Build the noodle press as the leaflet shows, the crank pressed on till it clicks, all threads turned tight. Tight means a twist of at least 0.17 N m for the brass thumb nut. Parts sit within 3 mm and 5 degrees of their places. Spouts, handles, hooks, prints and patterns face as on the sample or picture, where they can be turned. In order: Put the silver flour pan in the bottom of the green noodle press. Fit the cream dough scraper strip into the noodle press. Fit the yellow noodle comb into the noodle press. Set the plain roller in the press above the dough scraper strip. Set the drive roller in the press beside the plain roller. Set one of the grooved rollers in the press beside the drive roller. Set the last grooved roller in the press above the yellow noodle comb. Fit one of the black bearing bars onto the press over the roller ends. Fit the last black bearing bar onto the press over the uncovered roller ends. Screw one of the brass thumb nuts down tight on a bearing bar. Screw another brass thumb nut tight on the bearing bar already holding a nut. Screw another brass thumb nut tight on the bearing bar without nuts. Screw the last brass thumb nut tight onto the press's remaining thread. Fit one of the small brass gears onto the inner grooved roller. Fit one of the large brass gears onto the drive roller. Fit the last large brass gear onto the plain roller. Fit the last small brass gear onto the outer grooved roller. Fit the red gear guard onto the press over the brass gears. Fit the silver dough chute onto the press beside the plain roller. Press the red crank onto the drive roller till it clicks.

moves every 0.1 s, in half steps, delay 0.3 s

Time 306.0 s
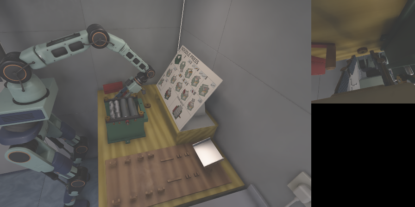C538 R445663459429564471537500407053e436560449

R492506498
R484514495
R479518492
R479520492
R481518493
R484514495
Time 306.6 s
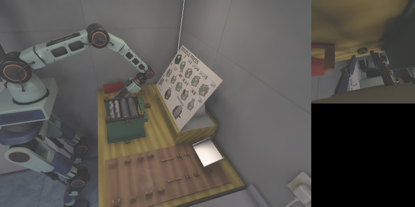C538 R443665459429564471537499407053e436560449

R490506497
hold
hold
R500500500498500499473
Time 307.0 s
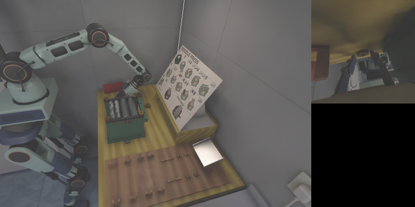C538 R439668457429564471537500407053e436559449

hold
hold
hold
hold
